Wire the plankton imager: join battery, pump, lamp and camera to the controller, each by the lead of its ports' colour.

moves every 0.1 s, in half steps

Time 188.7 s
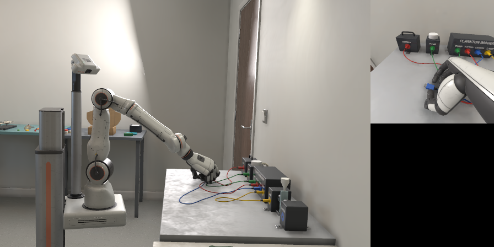C506 R532623737510586549598499480013t524542655i524592657m509562605r486557594l470555585e403519708

R498510499
R498510499
R498510499
R497512501
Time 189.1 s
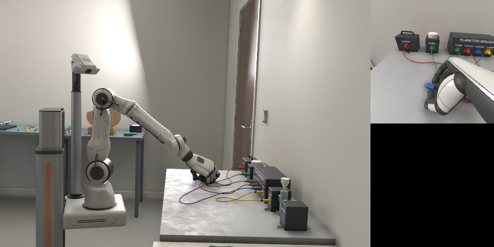C506 R532624737512586550598499480013t525542654i525591656m509562605r486557594l470555585e404519708

R498498499
hold
hold
R499500502
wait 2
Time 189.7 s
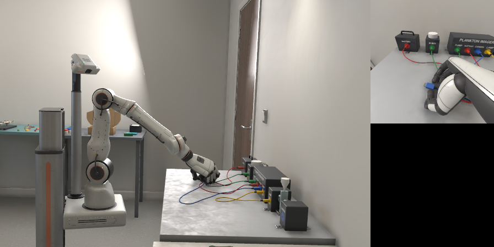C506 R532624737511586550598499480013t524542654i524591657m509562605r486557594l470555585e403519708

Rt500504500i501495500
hold
R498502499i501495500
Rt500503500i500495500
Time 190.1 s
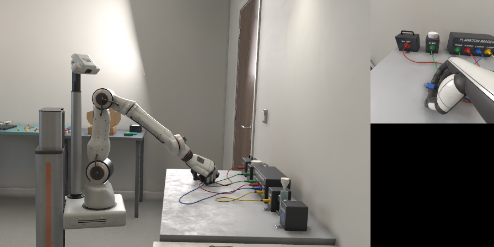C506 R532624737511586550598499480007t525546654i526586657m509562605r486557594l470555585e403519708

R500502500498500499500i500495500
R500502500t499503500i500495500
Rt499500499i500498499
Rt500505498i501494497m500500497r500501497l500501498
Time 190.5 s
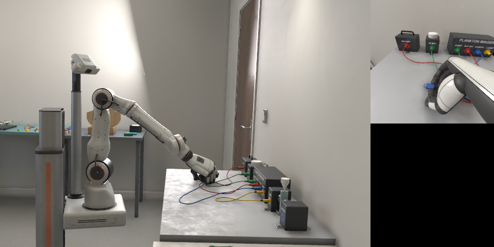C506 R532624737512586549598498480004t525547654i525583657m509561605r486557594l470555585e403519708

Rt500509496i502491495m500499495r500500496l501500496
Rt500510496i502490495r500500496l501501496
Rm500500495r500500496l501501496
Rt500510497m500500495r500500496l501501496
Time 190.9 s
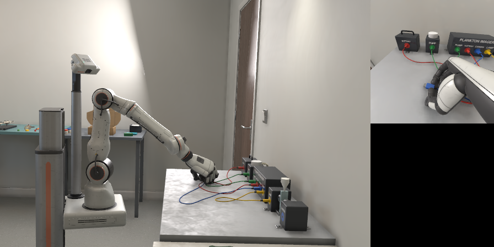C506 R532624737511586549598499480002t525548653i526582656m509561599r486557588l470556580e403519708

R498498499r500501496
R494488498500502500500m500500496r500501496l500501497
R487474498500506500500t500508497i501491496m500500496r500501496l500501497
R469458496500510500500t500505499i501494498m500500496r500501496l500501497
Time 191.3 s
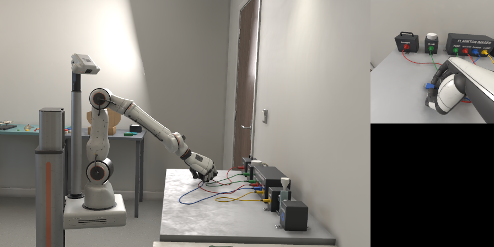C506 R530621737513586549597499477002t525548654i526582656m509561593r486558583l470558575e400519708

R455448491500514500500m500501496r500501496l500501497
R451448479500520500500t500506498i501493497
R455452460499526502500t501508497i501492496m500502498r499502498l500501498
R463458441498530503500t501509497i501491496m500502499l500501499
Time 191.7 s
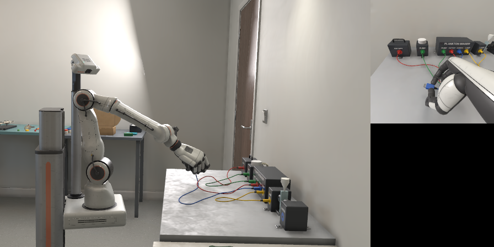C506 R520610731521586546592499460003t524548654i526582657m509563590r486559580l469559573e381521708

R482464420498532503500t501510496i502490495m500502499r499502499
R501468403498532503500t501511496i502489495r500502499
R513472395498532503500
R521474395498532503500
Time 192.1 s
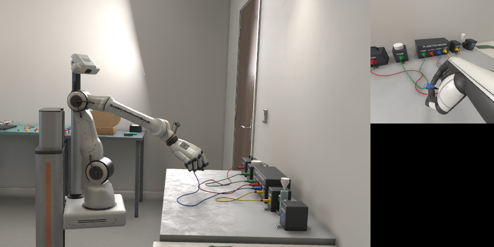C506 R521603710531586540580500440003t524548654i526582657m509564589r486561579l469559572e373523710

R525476393496532502500
R525478393496532502500
R526478392497532501500
R529480391497530501500
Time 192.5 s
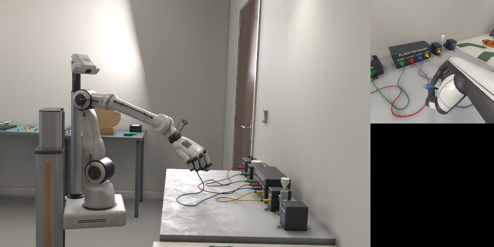C506 R527598687538587533564501423003t524548655i526582657m509564589r486561579l469559572e379521713

R529484394499530502500
R531488395499528502500
R533492394497528501500
R535494393496526502500
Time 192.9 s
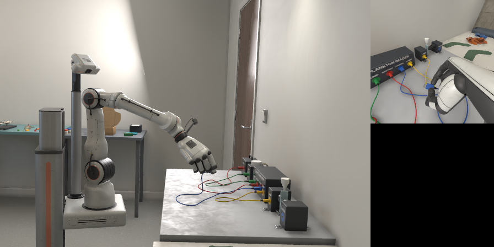C506 R534596665543587525548502412003t524548655i526582657m509564589r486561579l469559572e391519711

R536498394497526501500
R538502395497524501500
R541508395497522501500
R541512397497522501500
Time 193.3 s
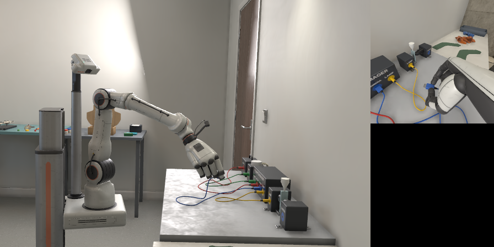C506 R542596642545588518534502406003t524548655i526582657m509564589r486561579l469559572e406519705

R542516400498520499500
R543518398498518499500
R543520401498518499500
R544522400496518499500
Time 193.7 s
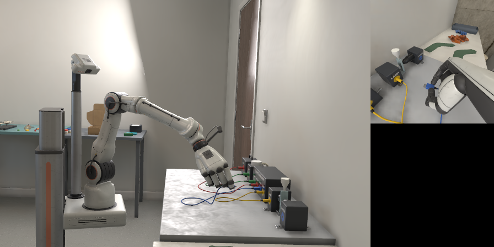C506 R552600621546588512521503402003t524548655i526582657m509564589r486561579l469559572e421523695

R546524401496516499500
R545522402498516499500
R546522405498516499500
R547524406498516499500
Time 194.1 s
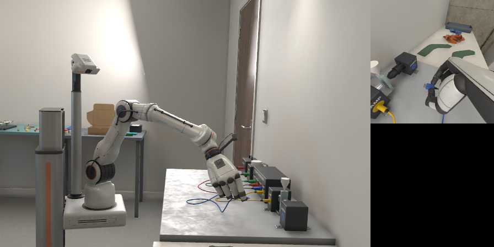C506 R562605600547588507511503401003t524548655i526582657m509564589r486561579l469559572e437531684

R551528411498516499500
R555530416497514498500
R554530432497512498500
R548528451497510498500
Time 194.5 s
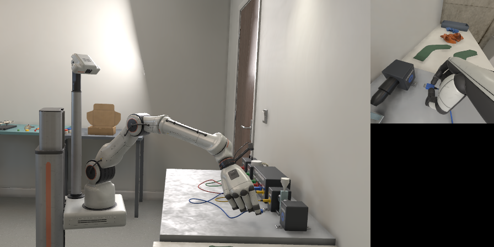C506 R574612583547588503502503400003t524548655i526582657m509564589r486561579l469559572e451545673

R542524471
R532518488
R517508497498502499500
Rt501508497i502490495
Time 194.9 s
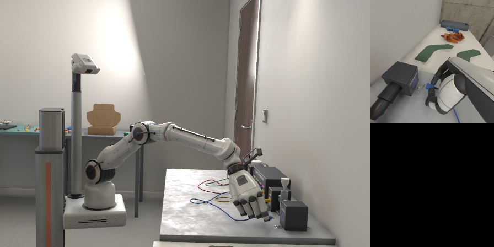C506 R580615581547588502500502400003t524548655i526582657m509564589r486561579l469559572e458554669

Rt501505498i501493496
R497498501498500499500t501504498i501494497
hold
hold
hold
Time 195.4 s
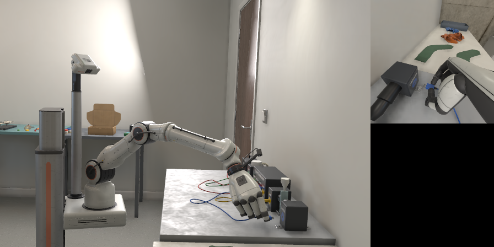C506 R580615580548588501500502400004t524547655i526582657m509564589r486561579l469559572e458554669

hold
R496496502
hold
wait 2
R507498505502502497500
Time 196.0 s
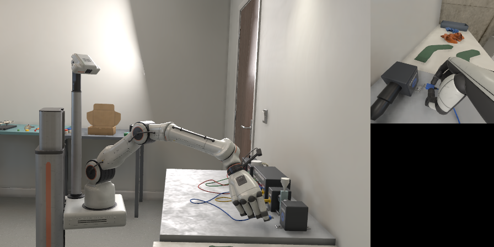C506 R580615581548588501500501400004t524547655i526582657m509564589r486561579l469559572e458553669

R515498506503502492500
R520498506502504489500
R521496505503504488500
R519496504
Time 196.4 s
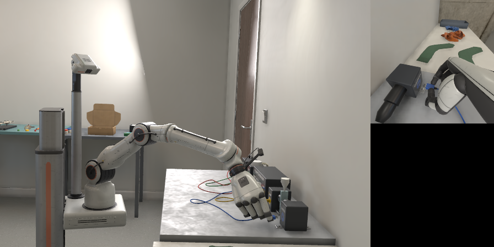C506 R584615582554584502497504400004t524547655i526582657m509564589r486561579l469559572e459555669

R515498503501502496500t500506498
R512496503t500505498
R511494502
R509496501
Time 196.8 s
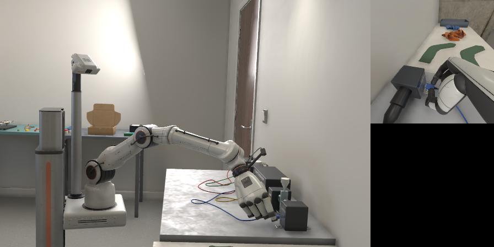C506 R588615582555583502496505400004t524547655i526582657m509564589r486561579l469559572e461558669

R506498502
hold
R502496501t501506498
Rt501507498i501493496
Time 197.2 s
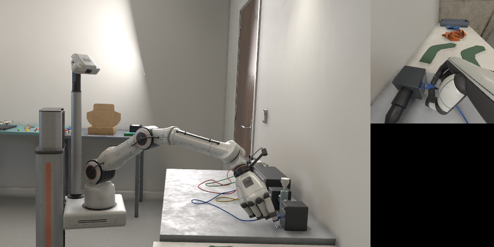C506 R588615582555583502496505400004t523548654i526582657m509564589r486561579l469559572e462559668

Rt502508497i502492495
Rt502512496i502488494m500499501r500500501l501500501
Rt504522490i505479487m500499503r500499502l501499502
Rt506532482i507470479m500499502
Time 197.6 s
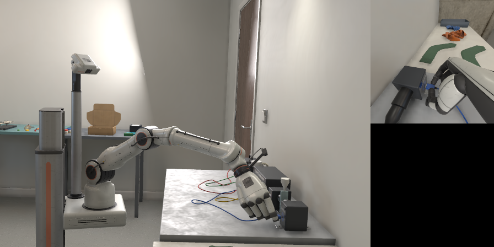C506 R588615582555583502496505400003t523548654i526582657m509563590r486561580l469559573e462559668

R501496503500502500500t506533482i507468478m500501500r499500500l501500500
R502496504498504499500t506533481
R504496505498504499500i507468477m500501498r500501498l500501499
R504496505497504501500
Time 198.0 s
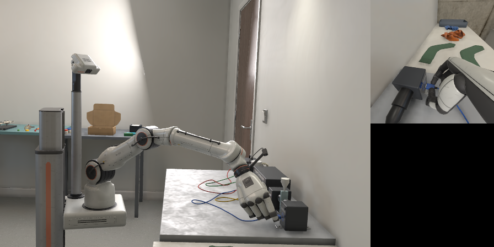C506 R589615582556583500494504400003t523549654i526582657m509564590r485561581l469559573e463559669

R505496506499504502500
R507498505500504500500
hold
hold
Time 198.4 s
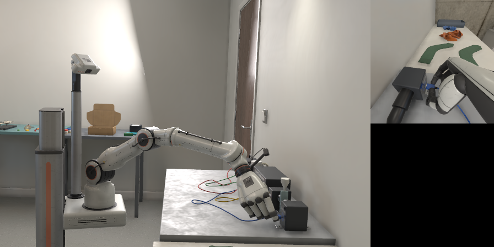C506 R589615582555583498492504400003t523549654i526582657m509564589r486561580l469560573e463560669

R507496505
R508496506498502499500
R510498507
R509500508499504502500
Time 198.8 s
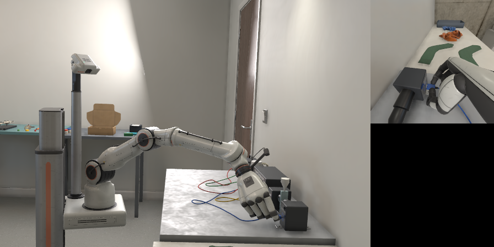C506 R589615582556583497491503401002t522550654i526583657m509564589r486561580l469560573e464560669

R510498510499504502500
R512498508
R512498508498502499500
R510500510
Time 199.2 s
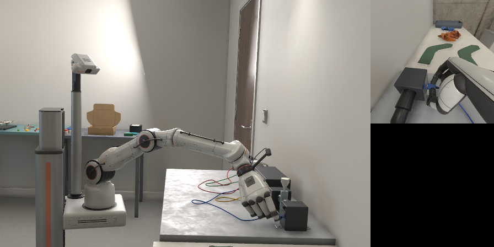C506 R590615582555583495488503401002t521550653i526583657m509564589r486561580l469560573e465562670

R510498510
R512498508t509531483i507467476
R512498508
Rt508532482i507467477
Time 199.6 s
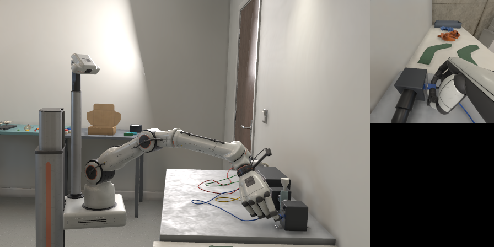C506 R590615582556583495487503401002t521550653i526583657m509564589r486561580l469560573e465562670

hold
R507500507
hold
hold
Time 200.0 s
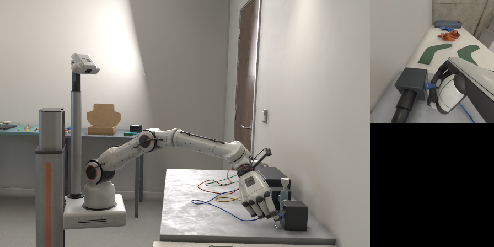C506 R591615582556583495487503401002t520551653i525583657m509564589r486561580l469560573e465562670

R509498508
R512498508
R513498509
R516500509502500501500
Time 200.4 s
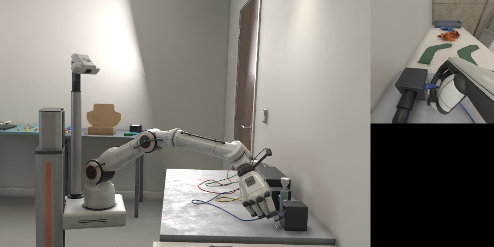C506 R591615582556583495487503401001t520551653i525583658m509564589r486561580l469560573e466563670

R516498509
R516498509500498500500
R513498506
R512498508
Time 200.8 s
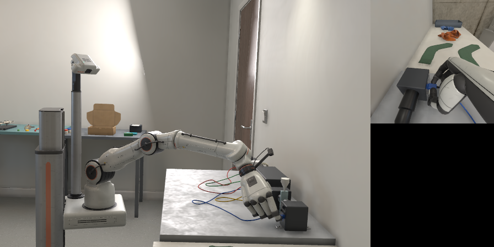C506 R592615582555583496487504401001t519551652i525583658m509564589r486561580l469560573e467565669

hold
hold
R509498508
R507500507
hold
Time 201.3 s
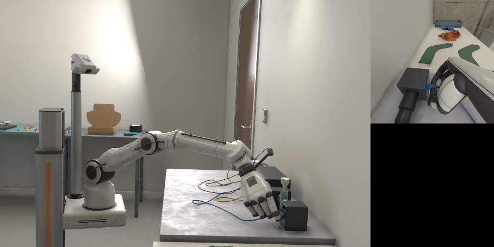C506 R592615582556583496487503401001t519551652i525583658m509564589r486561580l469560573e467565669

hold
R502500504
R499500502t508523488i506473483
R497500501t503508497i502490496
Rt499500500i500501500
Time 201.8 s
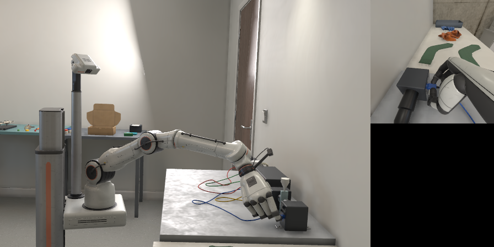C506 R592615582556583496488503401001t520551653i525583658m509564589r486561580l469560573e466564669

Rt500499500
Rt500498500i500502500
Rt500498500i499502500
Rt501494500i499507499m500499502r500499502l500499502
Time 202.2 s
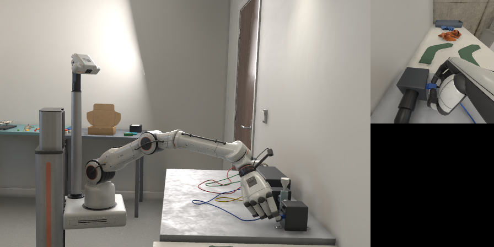C506 R592615582555583496488503401005t519548653i525586658m509564589r486561580l469560573e467564669

Rt503493501m500499508r500500505l500500504
Rt504495502m500499508r500499506l500498505
Rt504499501i500500499m500500509r500495506l502497508
R496496502t502501501m500499508r500496506
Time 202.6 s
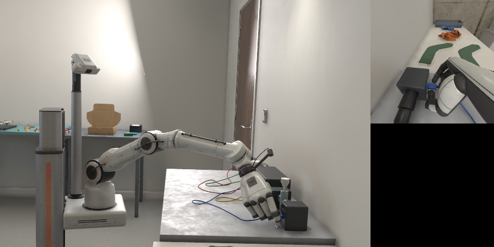C506 R592615582555583496487503401014t523542654i524592657m509563598r486559586l469557578e466564669

R492488502m499499507r500498506l501499503
R483478500t501497500i500502500m499500503r500501505l500500503
R470464499t500496500i499503500m500500502r500500503
R455456498r500500502
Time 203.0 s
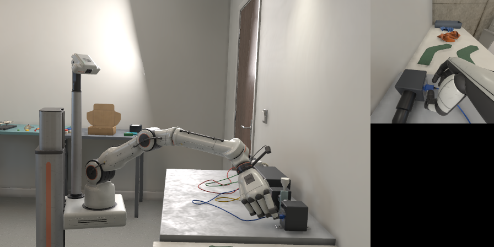C506 R589611582556583496487503401015t524541654i524593656m509562604r486557593l469556584e464559670

R442450499t499494500i499506500l501499501
R432448500m500500501
R426446498
R423448499t500498500
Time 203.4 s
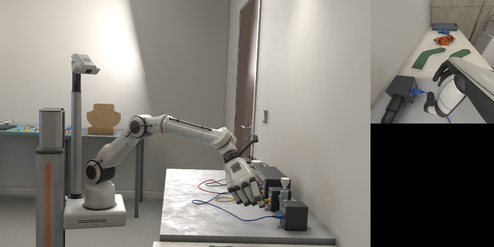C506 R575601581556583495487503401023t523535654i524599657m509562605r486557594l470555585e452545674

R428452499
R433454498
R445462499
R458470501
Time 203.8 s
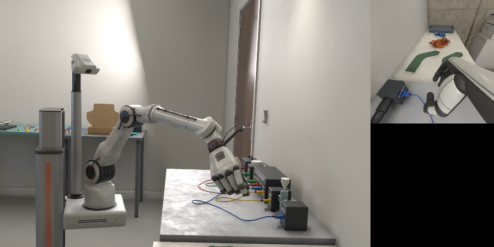C506 R561591581556583495487503401025t523534654i523599657m509562605r486557594l470555585e441536678

R477484501
hold
hold
hold
